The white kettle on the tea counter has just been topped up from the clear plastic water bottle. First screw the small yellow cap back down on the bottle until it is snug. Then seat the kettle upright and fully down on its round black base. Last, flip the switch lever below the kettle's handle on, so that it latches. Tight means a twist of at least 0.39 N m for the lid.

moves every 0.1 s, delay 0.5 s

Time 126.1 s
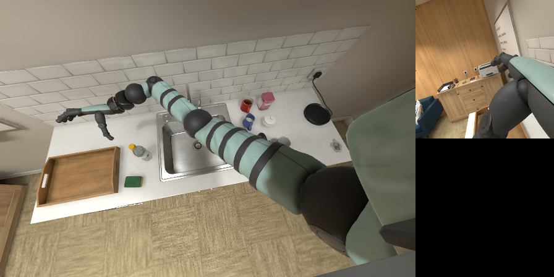C568 R386618304461546420409469527096t516462607i529632604m505634605r481633602l455625581e490601305

B440500500
B437500500
B435500500
B433500500
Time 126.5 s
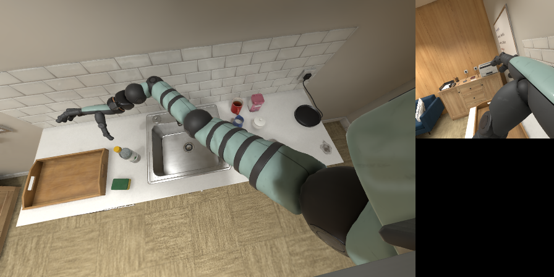C568 R386618304461546420409469527096t516462607i529632604m505634605r481633602l455625581e492601305

B431500500
B429500501
B428500501
B428500500
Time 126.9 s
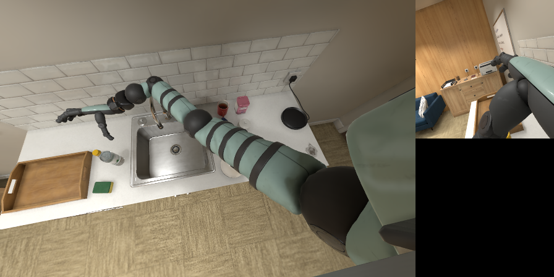C568 R386618304461546421409469527096t516462607i529632604m505634605r481633602l455625581e488601304

B428500500
B429501500
B430501500
R500500500 B432500500
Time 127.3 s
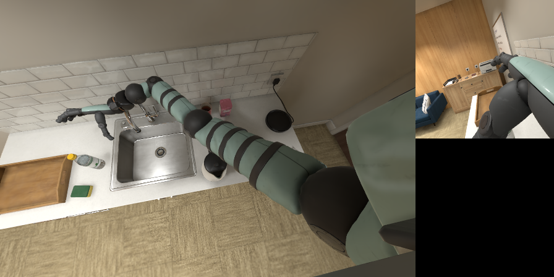C568 R386618304461546421409469527096t516462607i529632604m505634605r481633602l455625581e492601305

B434500501
B436500501
B439501500
B442501500
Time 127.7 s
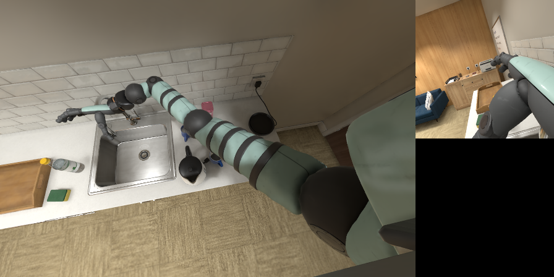C568 R386618304461546421409469527096t516462607i529632604m505634605r481633602l455625581e488601304

B446500500
B451500500
B456500500
B460501500
